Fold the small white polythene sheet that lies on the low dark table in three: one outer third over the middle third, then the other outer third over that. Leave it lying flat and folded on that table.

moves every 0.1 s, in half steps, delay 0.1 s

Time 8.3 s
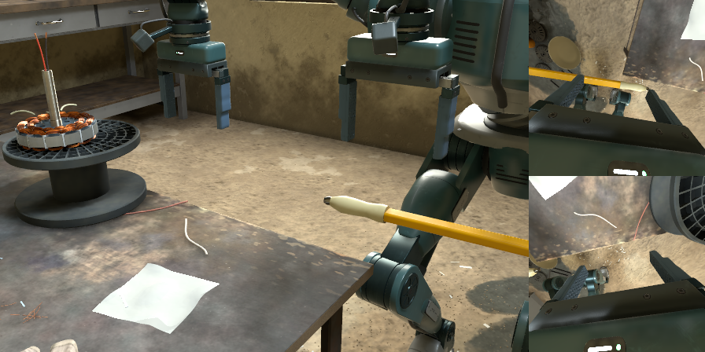C522 R470561466500600500420500560110e494490536 L537552407500600500420500560110e610508391

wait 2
R498498504
R493496511500504502500
R486494519498506502500
R484494527498506502500e506504527
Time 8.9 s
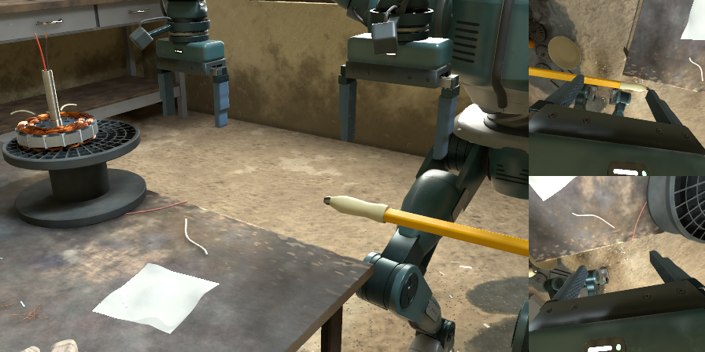C522 R469560467499600499421500561110e494490537 L537552407500600500420500560110e610508391

R481492533496508502500e507504533
R481492537496510502500e509506537
R481496541496512502500e509512541
R482498545494512501500e510518547
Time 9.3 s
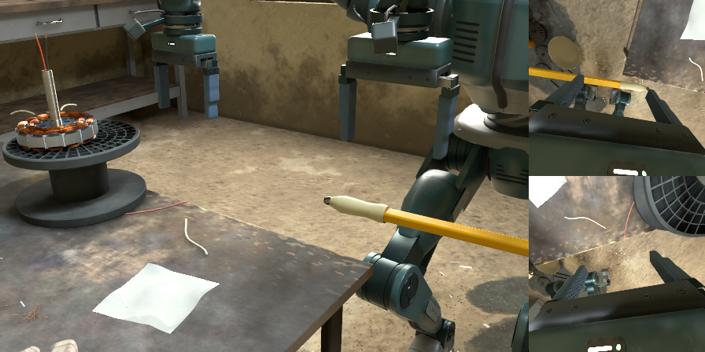C522 R464559475498600496425501566110e496492544 L537552407500600500420500560110e610508391

R484500547494512500500e510524549
R486506543492510499500e508530547
R491512539492510497500e508536545
R495518534490510495500e508544545
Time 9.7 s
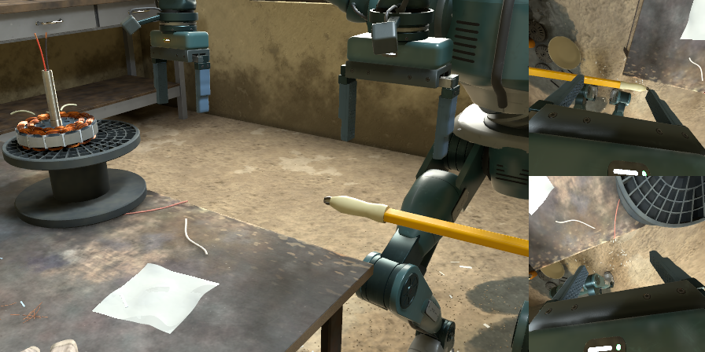C522 R461559484498600490431505572110e498497554 L537552406500600500420500560110e610508391

R500522526490508495500
R507526515490504495500
R512530501489500493500e500558522
R517532489489498493500e497562514
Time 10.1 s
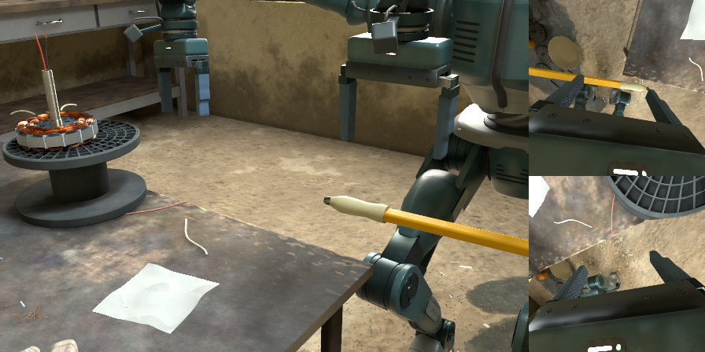C522 R461564489501599483435514575110e499507563 L537552407500600500420500560110e610508391

R522530476489496493500e494566505
R527526464488492495500e488562495
R528524452488488495500e487564487
R533520443490486497500e482560474
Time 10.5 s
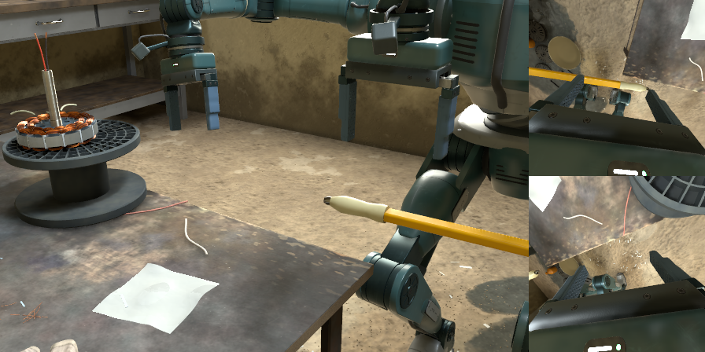C522 R466571483506596474433523570110e498521564 L537552407500600500420500560110e610508391

R535512437490484497500e483550468
R536504431490482499500e481538462
R538498429492480503500e480534454
R538492429492480505500e480528450
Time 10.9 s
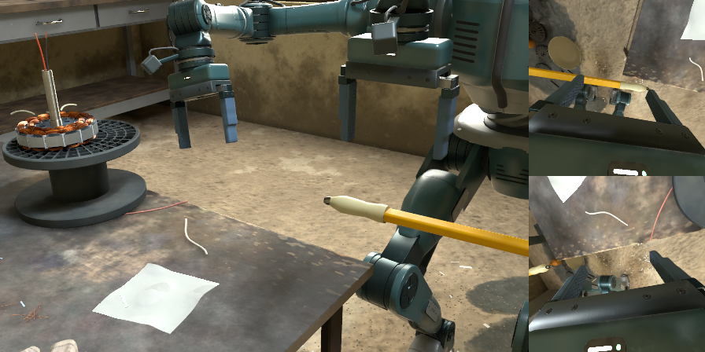C522 R474573469511594468425529559110e494532557 L537552407500600500420500560110e610508391

R538488433494480505500e482520452
R535484437493480507500e482510450
R535482443495482508500e484504452
R532482449495482508500e486498455
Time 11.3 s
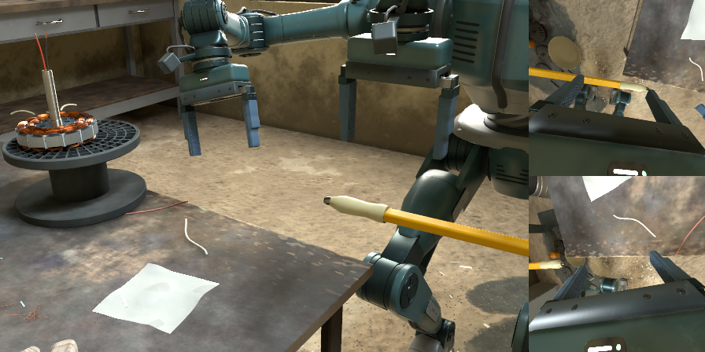C522 R482570455512593466415527546110e490537546 L537552407500600500420500560110e610508391

R528482454497484510500e488496457
R525482462497486510500e491496465
R523484470497488508500e493492469
R518486475498492506500e494492475
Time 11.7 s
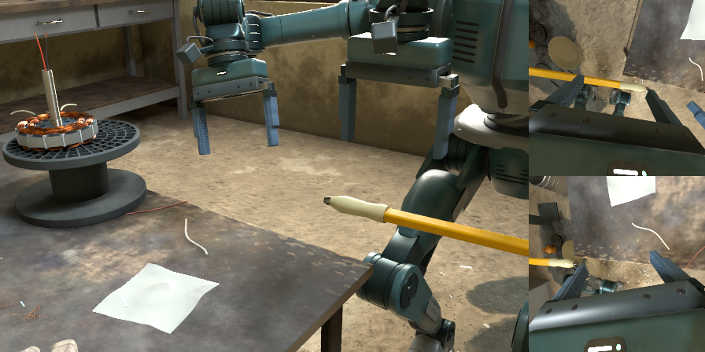C522 R488566446509593465409522535110e487536537 L537552407500600500420500560110e610508391

R514490481498494504500e496494480
R507494489500496504500
R502498494500498502500
hold
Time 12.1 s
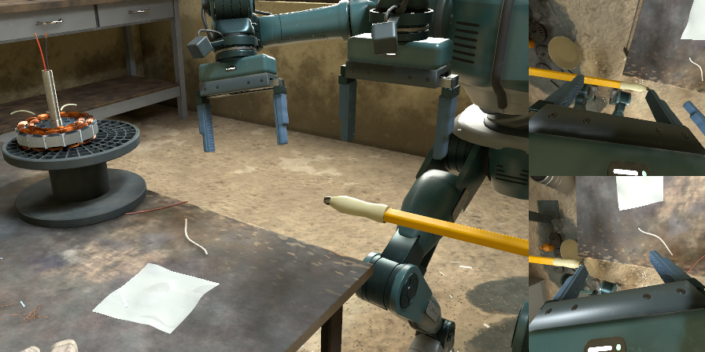C522 R491564442508593465407519531110e486535533 L537552407500600500420500560110e610508391

hold
hold
R491508489501484506460
R480516474503466514460
R469526457504450520460
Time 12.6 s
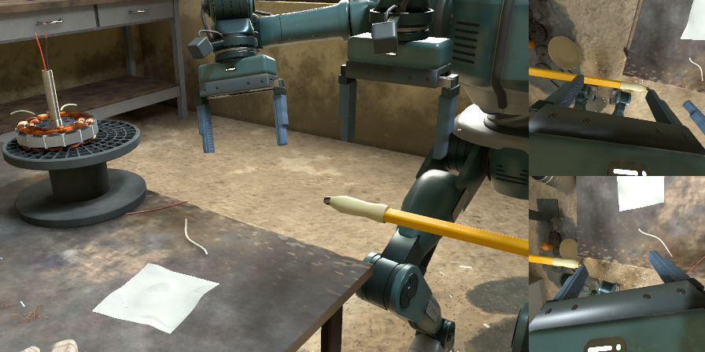C522 R490565441508594466405518527105e486536532 L537552407500600500420500560110e610508391

R462534449506438527460
R457542442505430531460
R453548440505426531460
R451552438505424533460
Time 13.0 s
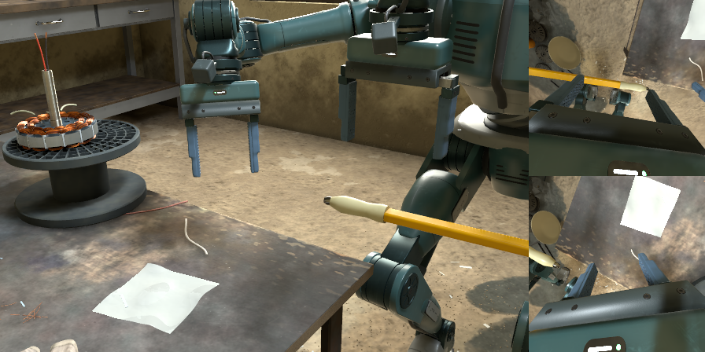C522 R482572431504596472401500484069e486538519 L537552407500600500420500560110e610508391

R451556436505426533460
R455558440505430531460
R458556444506434529460
R464550453504444524467e514500449
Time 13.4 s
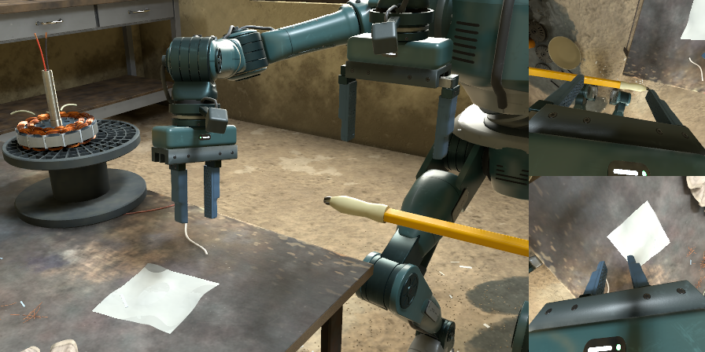C522 R471586416496597477431480431028e489541500 L537552407500600500420500560110e610508391

R471540461502456520500
R478528474501470514500
R487518485501480510500
R495508494
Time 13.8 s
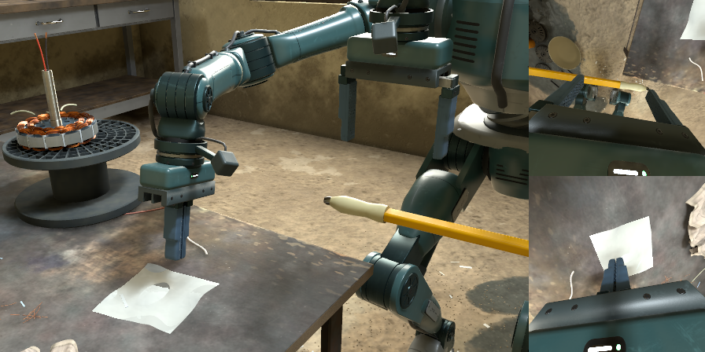C522 R466593409490597477456475414000e491541494 L537552407500600500420500560110e610508391

R498502498
hold
hold
R500500500
R496504498
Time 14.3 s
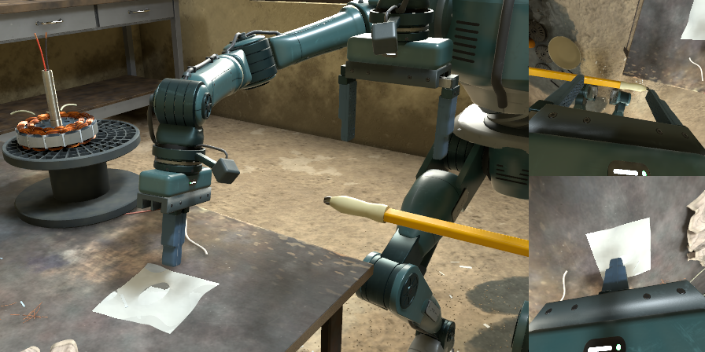C522 R465594408489597476460474412000e492542493 L537552407500600500420500560110e610508391

R494508498
R494508498
R494508498
R494508498
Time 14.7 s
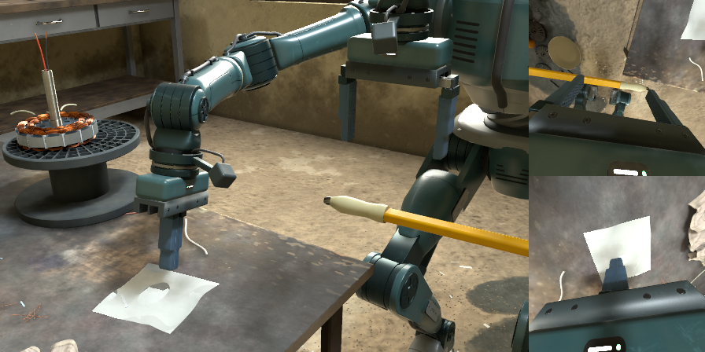C522 R464596408489597476459474412000e492542492 L537552407500600500420500560110e610508391

R494510498
R494510498
R496510500
R498510500
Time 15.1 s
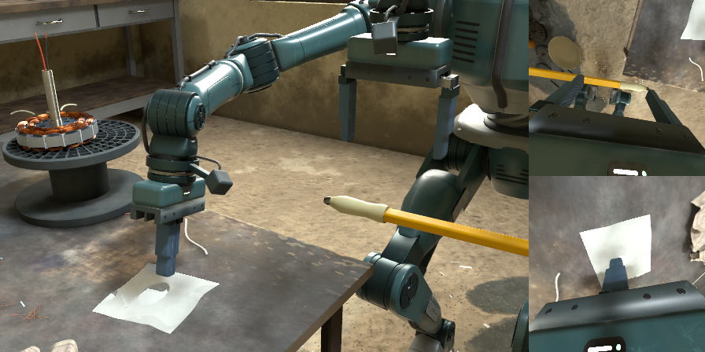C522 R463598407489597476459474412000e493543491 L537552407500600500420500560110e610508391

R498512500
R500512500
R500510500
R500510500
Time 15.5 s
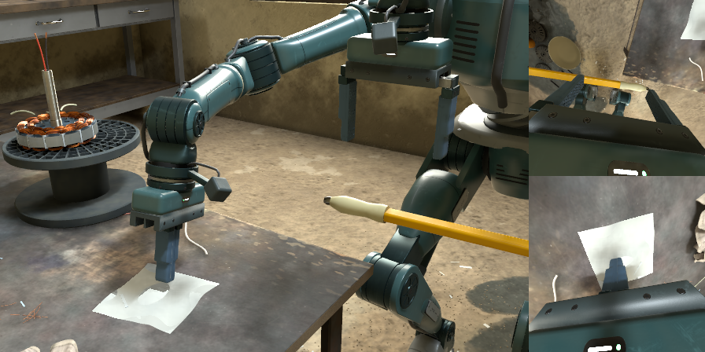C522 R463600407489597476459474412000e493544491 L537552407500600500420500560110e610508391

R500512500
R500512500
R500512500
R500512500
